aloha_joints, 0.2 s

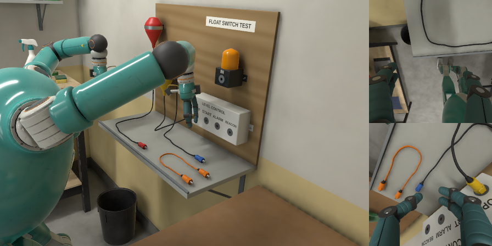R joints 139 49 -102 87 110 -81 13, 558 -96 132, 13 -11 -99, 67 75 0, 31, tips 0 -24 145, 12 24 146, -12 23 147. L joints 74 96 -22 135 -66 102 -25, 334 285 130, 0 0 -100, 0 -100 0, 126, tips 0 75 145, 12 -74 147, -12 -74 147. Torso joints 403. Base. Camera 18 -983 545, 46 80 -38, 87 -49 4
[1.287, 1.669, -0.379, 2.359, -1.156, 1.772, -0.430, 1.00, 0.000, 0.075, 0.145, 0.012, -0.074, 0.147, -0.012, -0.074, 0.147, 2.424, 0.864, -1.785, 1.522, 1.917, -1.422, 0.223, 0.25, 0.000, -0.024, 0.145, 0.012, 0.024, 0.146, -0.012, 0.023, 0.147, 0.403, 0.000, 0.000, 0.000]

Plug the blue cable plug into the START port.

[1.287, 1.668, -0.380, 2.359, -1.156, 1.772, -0.431, 1.00, 0.000, 0.075, 0.145, 0.012, -0.074, 0.147, -0.012, -0.074, 0.147, 2.394, 0.890, -1.832, 1.530, 1.915, -1.418, 0.500, 0.25, 0.000, -0.024, 0.145, 0.012, 0.023, 0.146, -0.012, 0.023, 0.147, 0.403, 0.000, 0.000, 0.000]
